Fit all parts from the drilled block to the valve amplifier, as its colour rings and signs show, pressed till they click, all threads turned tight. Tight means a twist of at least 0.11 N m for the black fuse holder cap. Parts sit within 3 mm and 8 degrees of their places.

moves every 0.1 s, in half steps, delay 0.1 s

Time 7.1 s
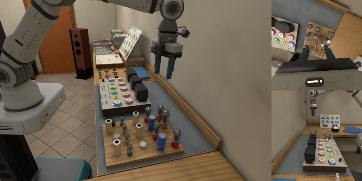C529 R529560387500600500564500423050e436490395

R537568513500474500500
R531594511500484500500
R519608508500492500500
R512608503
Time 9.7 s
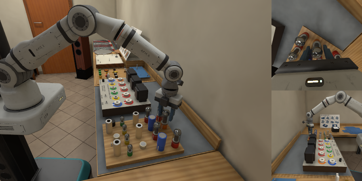C529 R538614390500600500579500439041e455512395

R500498500500500500463
hold
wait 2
R498476499
R498452499
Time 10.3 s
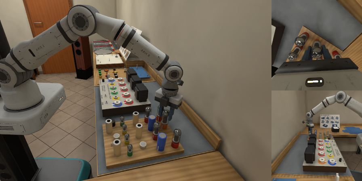C529 R538614390500600500579500439036e455512395

R498424499
R500408500
R500396500
R498392503
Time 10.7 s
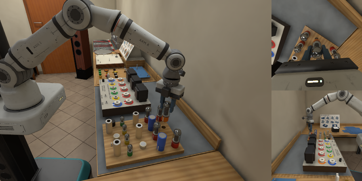C529 R538600390500600500579500439036e451506395

R492392512
R486398524
R471420550500502500500
R457444574500506500500
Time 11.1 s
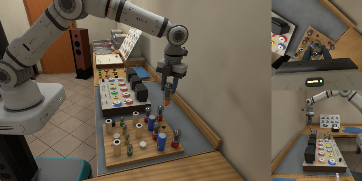C529 R536577393500600500579500439036e445498397

R448470590499510502500
R445488595499514502500
R446500597500516500500
R445500595500516500500
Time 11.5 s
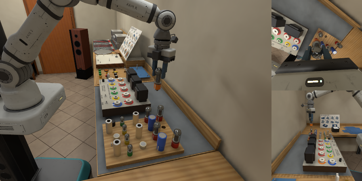C529 R526570410500600500575500433036e435489405

R445498595502516501500
R445498595502516501500
R446500597500518500500
R445500598500518500500
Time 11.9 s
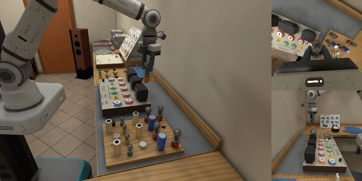C529 R514570431500600500566500425036e427483413

R445500595502516501500
R445498595502516501500
R445498595500516500500
R446500597500516500500
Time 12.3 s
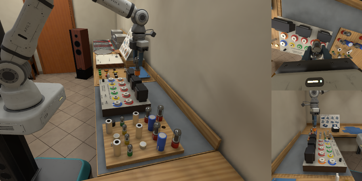C529 R503570451500600500556500417036e420480420

R446500597502516501500
R446498594503516499500
R445500595501516498500
R445504595500516500500
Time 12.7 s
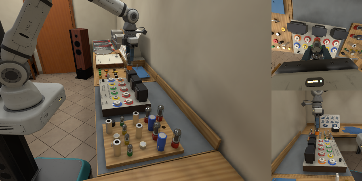C529 R491570472500600500545500411036e415479428

R447516595500512500500
R451530590502508501500
R458550576
R469566556
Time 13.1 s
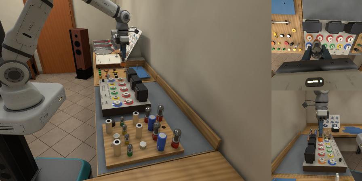C529 R479573492500600500537500407036e412480436

R482568534
R492558516
R498538503
R498522499
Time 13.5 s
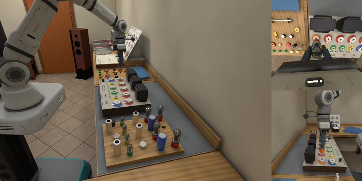C529 R475587501500600500536500407036e414485443

hold
R500502500
hold
hold
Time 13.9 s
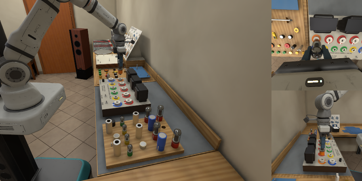C529 R475590501500600500537500407036e415486444

hold
R497506501
R495518504500498500500
R497530505
R501534503
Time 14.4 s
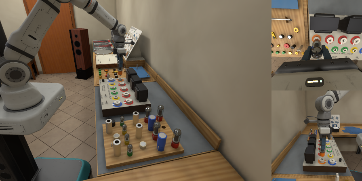C529 R474592501500600500537500407036e415486445

R500528500
R498520499
R498514499
R500516500
